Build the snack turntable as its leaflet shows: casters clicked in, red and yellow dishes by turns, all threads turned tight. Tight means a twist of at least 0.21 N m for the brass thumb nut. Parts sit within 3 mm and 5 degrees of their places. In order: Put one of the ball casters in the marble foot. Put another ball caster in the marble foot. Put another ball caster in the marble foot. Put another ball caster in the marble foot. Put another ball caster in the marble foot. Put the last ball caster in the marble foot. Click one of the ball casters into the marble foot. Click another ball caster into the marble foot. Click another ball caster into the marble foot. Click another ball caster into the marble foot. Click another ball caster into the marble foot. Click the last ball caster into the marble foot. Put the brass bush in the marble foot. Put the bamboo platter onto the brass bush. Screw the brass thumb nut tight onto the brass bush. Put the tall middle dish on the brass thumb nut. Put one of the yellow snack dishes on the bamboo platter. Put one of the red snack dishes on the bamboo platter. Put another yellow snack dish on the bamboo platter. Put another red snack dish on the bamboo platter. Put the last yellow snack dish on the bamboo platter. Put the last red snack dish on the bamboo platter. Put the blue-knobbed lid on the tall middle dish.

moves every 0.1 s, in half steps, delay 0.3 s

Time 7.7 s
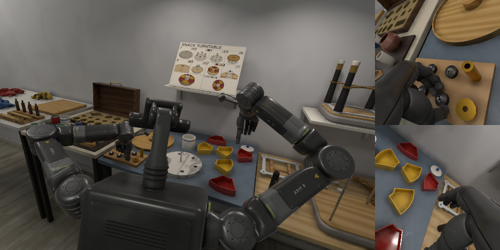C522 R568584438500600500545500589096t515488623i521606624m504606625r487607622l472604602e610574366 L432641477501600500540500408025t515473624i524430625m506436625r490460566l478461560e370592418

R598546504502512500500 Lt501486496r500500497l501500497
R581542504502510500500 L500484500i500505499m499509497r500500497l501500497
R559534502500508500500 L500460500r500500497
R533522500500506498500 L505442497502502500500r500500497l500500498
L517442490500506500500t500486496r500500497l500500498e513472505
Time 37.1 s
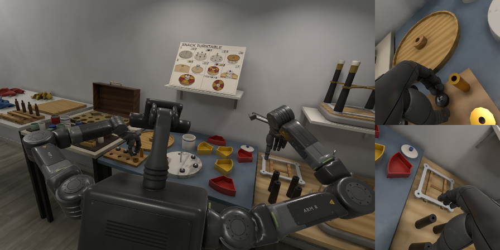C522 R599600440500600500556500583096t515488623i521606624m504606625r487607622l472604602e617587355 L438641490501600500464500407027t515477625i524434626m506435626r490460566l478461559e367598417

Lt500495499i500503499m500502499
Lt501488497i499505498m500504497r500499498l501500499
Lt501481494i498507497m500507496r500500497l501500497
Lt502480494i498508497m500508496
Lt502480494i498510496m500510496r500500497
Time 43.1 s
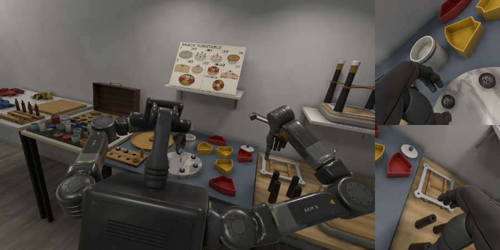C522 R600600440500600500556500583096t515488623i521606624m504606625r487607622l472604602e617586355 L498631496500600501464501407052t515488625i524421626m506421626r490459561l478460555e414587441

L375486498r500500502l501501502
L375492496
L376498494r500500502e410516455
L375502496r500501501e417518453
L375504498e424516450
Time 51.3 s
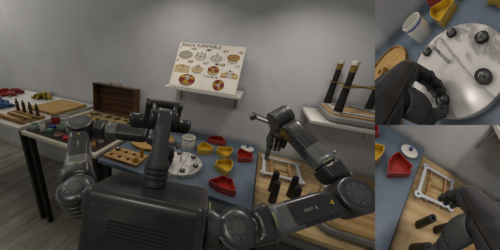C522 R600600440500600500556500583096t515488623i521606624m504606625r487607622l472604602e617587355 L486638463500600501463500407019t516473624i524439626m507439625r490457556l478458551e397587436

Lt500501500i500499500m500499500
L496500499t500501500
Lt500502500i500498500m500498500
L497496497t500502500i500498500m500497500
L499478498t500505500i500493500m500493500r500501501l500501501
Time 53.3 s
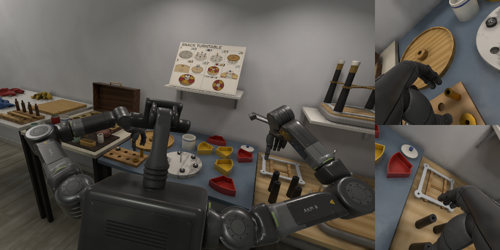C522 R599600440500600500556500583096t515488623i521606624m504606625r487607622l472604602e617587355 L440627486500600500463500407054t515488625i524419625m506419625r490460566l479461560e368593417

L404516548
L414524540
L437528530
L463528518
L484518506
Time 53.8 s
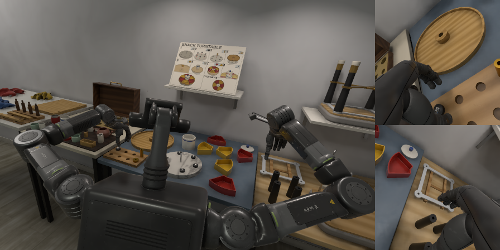C522 R599600440500600500556500583096t515488623i521606624m504606625r487607622l472604602e617587355 L416630498500600500463500407054t515488625i524419625m506419625r490460566l479461560e363597412

hold
hold
hold
hold
hold
L502496499
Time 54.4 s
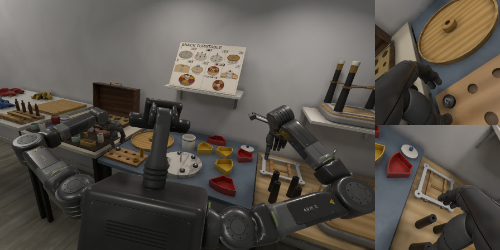C522 R599600440500600500556500583096t515488623i521606624m504606625r487607622l472604602e617587355 L412634500500600500463500407054t515488625i524419625m506419625r490460566l479461560e363598411

hold
L502496499
hold
L500498498
hold
L500506498t500495500i500505500m500505500
L500520498
L500530498i500505500m500505500
L499532498t500496500i500505500m500505500
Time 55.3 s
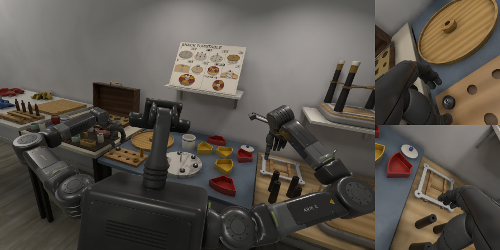C522 R599600440500600500556500583096t515488623i521606624m504606625r487607622l472604602e617587355 L412634500500600500463500407054t515488625i524419625m506419625r490460566l479461560e363598411

L499524498t500496500i500505500m500505500
L500512498t500496500i500505500m500505500
Lt499495500i500505500m500505500
Li500505500m500505500
Lt500494500i500505500m500505500
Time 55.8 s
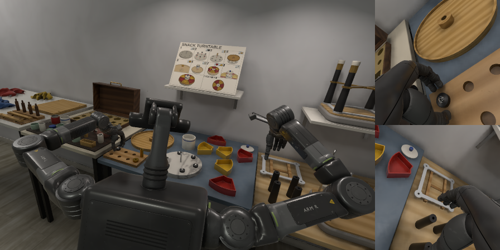C522 R599600440500600500556500583096t515488623i521606624m504606625r487607622l472604602e617587355 L412641500500600500463500407038t515481625i524427625m506427625r490460566l479461560e362600411

Lt500494499i500505500m500505500
Lt500493499i500505500m500505500
Lt500493499i500505500m500505500
Lt500495500i500505500m500505500
Lt500501500i500505500m500501500
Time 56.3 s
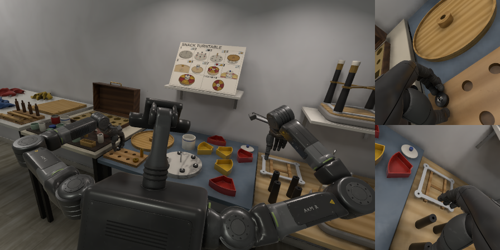C522 R599600440500600500556500583096t515488623i521606624m504606625r487607622l472604602e617587355 L412641500500600500463500407026t515476625i524435625m506435625r490460566l479461560e362600411

Lt501496499i500502499m500502499
Lt501489497i499504498m500505497r500500498l500500498
Lt502481495i499506498m499507497r500500497
Lt502481495i499507498m499507497l501500497
Lm499508497r500500497
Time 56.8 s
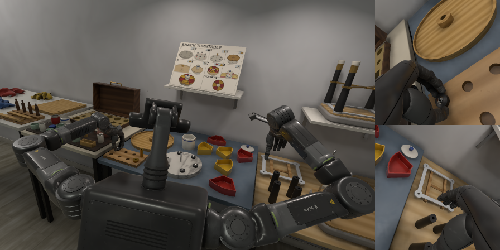C522 R599600440500600500556500583096t515488623i521606624m504606625r487607622l472604602e617587355 L412641500500600500463500407021t515475624i524439625m506438625r490460566l479461560e362600411

Li498508497m500508497r500500497l501500498
L500484498l500500498
L500460498r500500497l500500498
L507440498e507478506
L520438493r500500497l500500498
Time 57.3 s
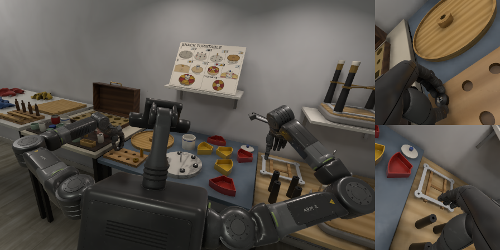C522 R599600440500600500556500583096t515488623i521606624m504606625r487607622l472604602e617587355 L412641500500600500463500407019t515473624i523439625m506439625r491460561l479461556e362600411

L547448487
L579456480
L605464477t501483495r499499499l500499498
L616472471e538474538
L619482470e545472542
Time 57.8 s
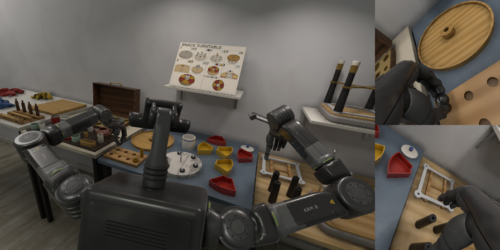C522 R599600440500600500556500583096t515488623i521606624m504606625r487607622l472604602e617587355 L420628498500600500463500407019t515473624i523439625m506439625r491460558l479461553e365596413

L621488470r500499499l500499499e549474543
L621494470e556480547
L621500470e561478546
L621504470r500498499l500499500e568482548
L619510470e577482548
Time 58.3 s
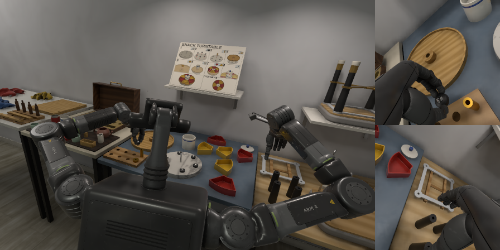C522 R599600440500600500556500583096t515488623i521606624m504606625r487607622l472604602e617587355 L448625492500600500463500407019t515473624i523439625m506439625r490459557l478459551e375590423

L612516470e576488544
L606526473e575490539
L583532479500500498500e562502532
L557536485
L527528490
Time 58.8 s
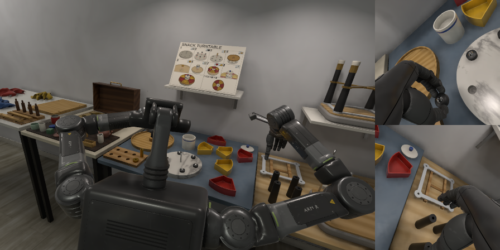C522 R600600440500600500556500583096t515488623i521606624m504606625r487607622l472604602e617586355 L476628485499600500463500407019t515473624i523439625m506439625r490457556l478458551e392586434

L508516494
hold
L498498500
hold
hold
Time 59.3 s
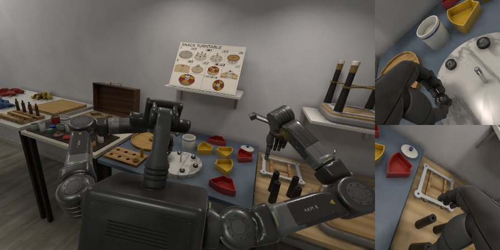C522 R600600440500600500556500583096t515488623i521606624m504606625r487607622l472604602e617587355 L484634484500600500463500407019t515473624i523439625m506439625r490457556l478458551e398587437

hold
L496498499
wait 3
L499506498
L499512498
L499518498
L496516499
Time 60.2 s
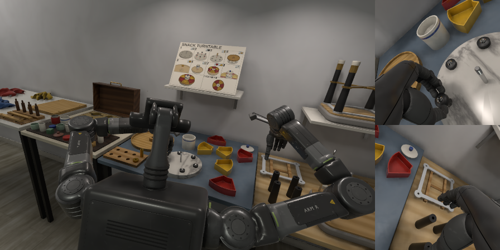C522 R600600440500600500556500583096t515488623i521606624m504606625r487607622l472604602e617587355 L484634484500600500463500407019t515473624i523439625m506439625r490457556l478458551e398588437

L496514499
L498508500
hold
hold
hold
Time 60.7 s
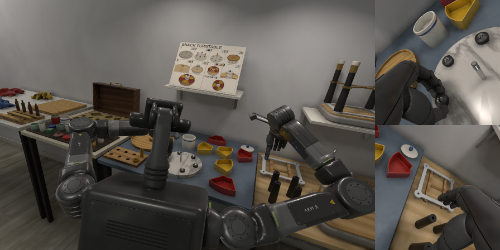C522 R600600440500600500556500583096t515488623i521606624m504606625r487607622l472604602e617587355 L484638484500600500463500407019t515473624i523439625m506438625r490457556l478458551e398590437

L497500497t500487497i499506498m500506498
Lt500496499i500502499m500502499
L498502500t500501500i500499500m500499500
L498500500t500501500i500499500m500499500
Lt500502500i500498500m500498500
L499496498t500502500i500497500m500498500
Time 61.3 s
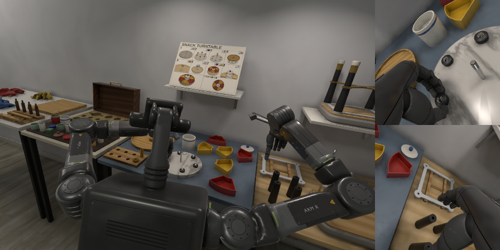C522 R600600440500600500556500583096t515488623i521606624m504606625r487607622l472604602e617587355 L484639484500600500463501407022t514474624i524438625m506437625r490457556l478458551e398590437

L499484498t500506500i500492500m500492500r500501501l500501501
L499470498r500503503l500500503
L497464497t501502500r500502506l500501504
L495470497500500502500t501499500r500501504l501502506
L497480497r500500503
Lr500500502l500501502
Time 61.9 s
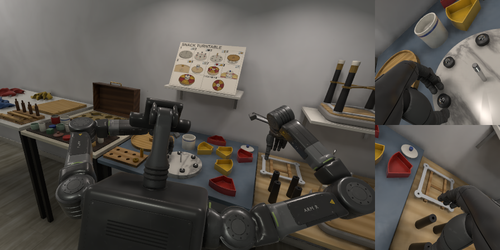C522 R600600440500600500556500583096t515488623i521606624m504606625r487607622l472604602e617587355 L484635483500600500463500407035t514480624i524429625m506429625r490460559l478458553e398588437

Lr500500502l500500502
Lr500500502
Lr500500502
Lt500495500i500505500m500506500r500500503l501501501
L499498498502500499500t500489500i500511500m500512500
L498500500t500489500i500512500m500512500
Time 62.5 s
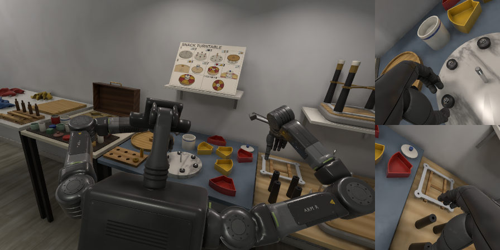C522 R600600440500600500556500583096t515488623i521606624m504606625r487607622l472604602e617587355 L483633483499600500463500407034t515478624i524429625m506429625r490460564l478460559e398587437

L498502500t500489500i500508500m500506500
L498504500t500497500i500505500m500505500
Lt500497500i500503500
Lt500497499i500503499m500503499
Lt501485495i499508497m499508496r500500498l500499498
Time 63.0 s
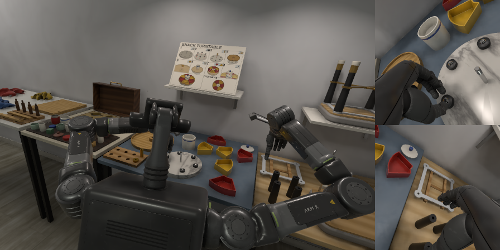C522 R600600440500600500556500583096t515488623i521606624m504606625r487607622l472604602e617587355 L483633483500600501463501407009t515465624i524441625m506441626r490460566l479461560e398588437

Lt500499500i500501500m500501500r499500500l500499500
Lt501492497i499504499m500504498r500500498l500500499
Lt501493498i499504499m500503499r500500497l500500497
Lt499504502i500497501m500497501r500500501l500500501
L496502499
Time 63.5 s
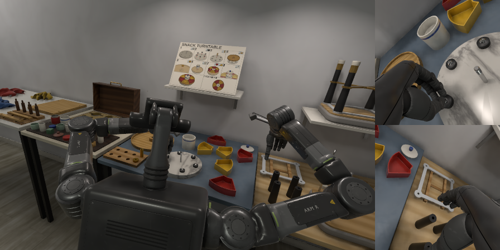C522 R600600440500600500556500583096t515488623i521606624m504606625r487607622l472604602e617587355 L483633483500600501463501407000t516459623i523446625m506446624r490460565l479461559e398588437

L496510499r500500502l500500502
L496520499r500500501e500508502
L499528498e500508502
L499524498
L499522496
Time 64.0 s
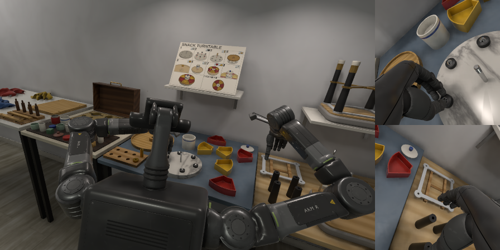C522 R600600440500600500556500583096t515488623i521606624m504606625r487607622l472604602e617587355 L483635483500600501463501407004t515462624i523443625m506444625r490460566l478461559e397589437

hold
Lt501499499m501498502
Lm501498503
Lt502498499
L497528495t502497500m501497504
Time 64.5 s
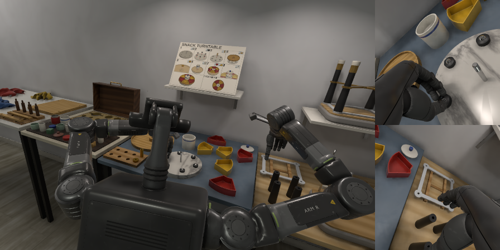C522 R600600439500600500556500583096t515488623i521606624m504606625r487607622l472604602e617587355 L483636484500600502464502407005t514465625i523443625m506445623r490460566l478461559e398589437

L497534495t501494498i500503499m500498501r500500499
L498536493t502487496i499506498m500501500r500500497l501500498
L498532493t502482494i499507497m499503499
L497512495t503480493i498508497m500505499r500500497l501500497
L499492496t504475490i498511495m499507498r500500497
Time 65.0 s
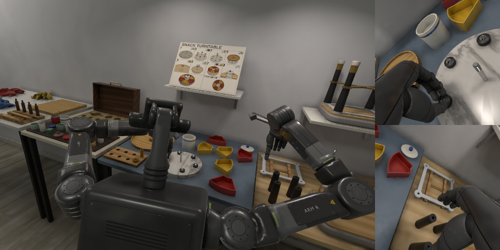C522 R600600439500600500556500583096t515488623i521606624m504606625r487607622l472604602e617587355 L483637484501600503464503407006t514465624i524444625m506445622r490460565l479461559e397589437

L502474499t504474490m500508498r500500497l501500498
L511460505t504475490r500500497l500500498
L535458523t503484493i498507497m500502499r500500497l500500498
L558476539t500508503i501495502m500494503r500500505l500500504e569484519
L577496554r500499505
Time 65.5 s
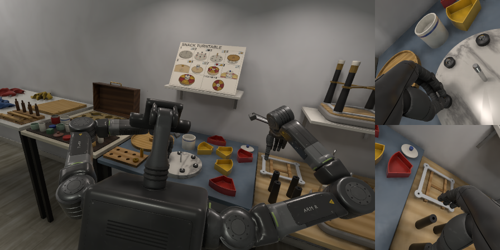C522 R600600440500600500556500583096t515488623i521606624m504606625r487607622l472604602e617587355 L484633484500600501464501407000t515455622i523448623m506449622r490460561l479461555e399588437

L575510556
L554524538r500500502l500500502
L526530519500500498500
L505534503r500500501
L498534500
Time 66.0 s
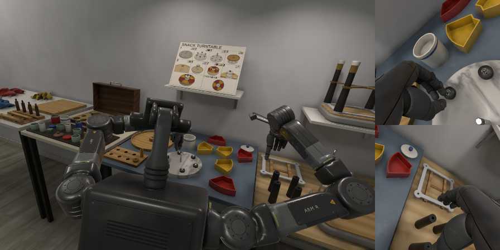C522 R600600440500600500556500583096t515488623i521606624m504606625r487607622l472604602e617587355 L500633495500600500463500407004t515462624i524443625m506443625r490460565l479461559e416587442

L496526499
hold
Lm501499502
Lm501498503
Lt499498499
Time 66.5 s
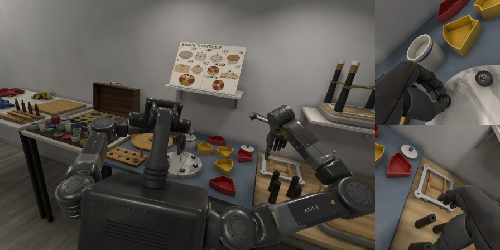C522 R600600439500600501556500583096t515488623i521606624m504606625r487607622l472604602e617586355 L501636496501600502463502407005t515464625i524443625m506444623r490460566l479461560e417590443

L497528497m500497504
L497536495t499497499
L495542495t499496499m500496504
L495542495t499495499m501495504
L495530497m501495505
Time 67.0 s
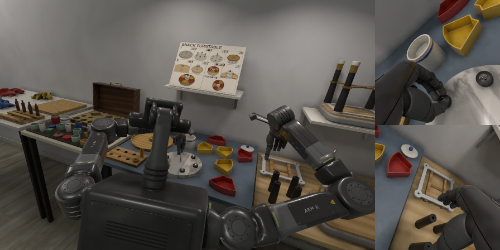C522 R600600439500600500556500583096t515488623i521606624m504606625r487607622l472604602e617586355 L501636496501600502463502407006t515466625i524443625m506446624r490460566l479461560e417590443

L500500502500500500500t499495499m501494505
Lt499494499
Lm501493505
Lm500495502
L496504499t501493498m499502498
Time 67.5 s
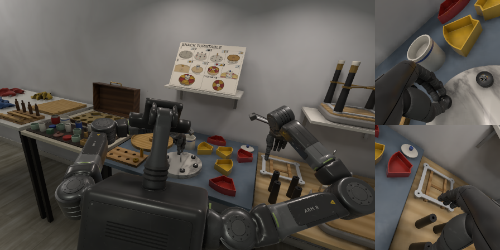C522 R600601440500600500556500583096t515488623i521606624m504606625r487607622l472604602e617587355 L501636497501600503463503407007t514465625i524443625m507444627r490460566l479461560e417590443

L496498499m499504497
R498500500 L498484501498500501500
L498474501495500503500t502495499
Lt501498500
Lt500503501
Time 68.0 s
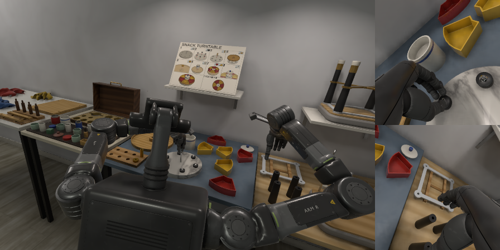C522 R600600440500600500556500583096t515488623i521606624m504606625r487607622l472604602e617587355 L501635497501600502463502407002t514460623i524443625m506443626r490460566l479461560e417590443

Lt500504501
Lt500504501
hold
L499498498
L503496495t500505500i500496500m500496499
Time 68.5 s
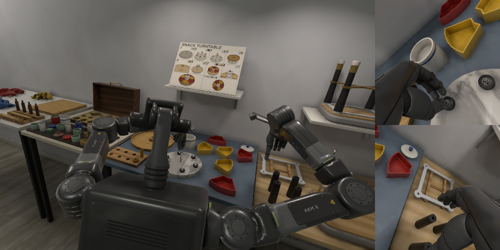C522 R600600440500600500556500583096t515488623i521606624m504606625r487607622l472604602e617587355 L501633497500600500463500407004t515462624i524443625m506443626r490460566l479461560e418589443

L515490489t500510500i500491500m500490499
L531488481t500515500i500486500m500486500
L552488472e545488501
L564492466t500507500e558486500
L566498465
L560504467
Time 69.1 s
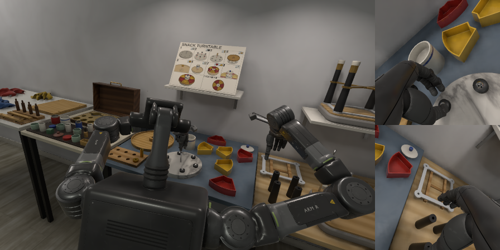C522 R600600440500600500556500583096t515488623i521606624m504606625r487607622l472604602e617587355 L507631494500600500463500407030t515475624i524431625m506430625r490460566l479461560e423587443

L543510476
L527510484
L510506492
hold
L499498498
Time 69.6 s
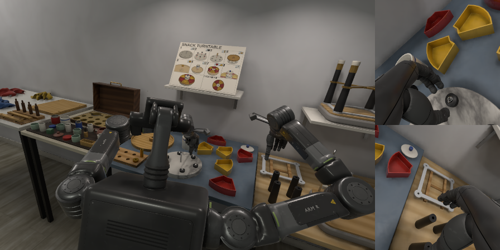C522 R600600440500600500556500583096t515488623i521606624m504606625r487607622l472604602e617586355 L519632488500600500463500407034t515478624i524429625m506429626r490460566l479461560e433587442

hold
Lt500498500i500502500m500502500
Lt500492500i500507500m500508500
Lt500487500i500512500m500513500
Lt500488500i500512500m500512500
L498502500t501490498i499505499m500505498r500500499l500500499
Lt500501500i499502500m500502500r499500500l501500500
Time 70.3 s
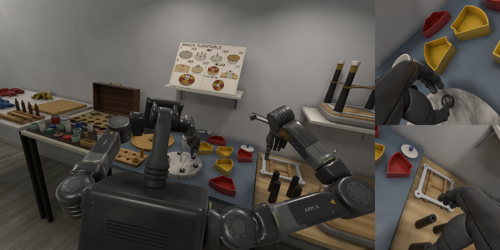C522 R600600440500600500556500583096t515488623i521606624m504606625r487607622l472604602e617586355 L520633487500600500463500407025t515474624i524433626m506433626r490460566l479461560e433587443

Lt500499500i499501500m500501500l501500500
L499498498t502481492i498512496m499511495r500500499l500500499
Lt500501500i500501500m500501500r500500501l499500500
Lt500497499i500502499m500502499r501500500l499500500
Lt500502501i500499500r500500497l501500497
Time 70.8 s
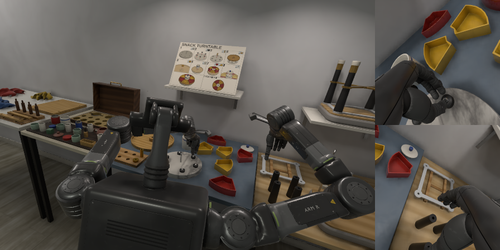C522 R600600440500600500556500583096t515488623i521606624m504606625r487607622l472604602e617586355 L520633487500600500463500407007t515465624i523442625m506443625r490460566l479461560e434587443

L498504500t500503502i501499501m501498501r500499500l501500500
L498514500t501492497i500504499m500504498r500500499l501500500
L499526498t499504501i501498501m500497501r500500502l500500502
L499532498t499503501m500498501
L497526497i500497501
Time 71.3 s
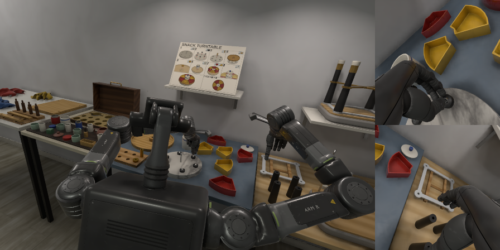C522 R600600440500600500556500583096t515488623i521606624m504606625r487607622l472604602e617586355 L520634487500600500463500407001t515461623i523444625m506445624r490460565l479461558e434588443

Lt500503501i500501500m500499501
Lt501498500i499504499m500502500r500500498l500500498
L498524500t501497499m500503499r500500497
Lt501495499i499503499l501500497
L496528499t501494498i499503499m500503499r500500497
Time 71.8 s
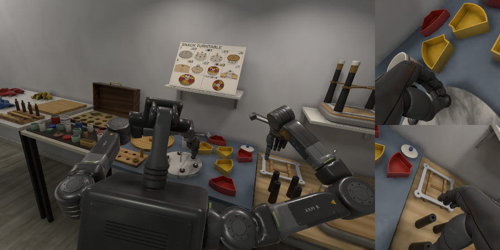C522 R600600439500600500556500583096t515488623i521606624m504606625r487607622l472604602e617586355 L520636487501600501463502407000t515458622i524444625m506445624r490460566l479461559e433589443

L496538499t501493498m500504499r500500497l501499498
L496544499t501492497i499504498l500500498
Lr500500497l500500498
L498534500t501495499i500503499m500504499l500500498e501510502
L498512500t501493498r500499498l500499498e502494499
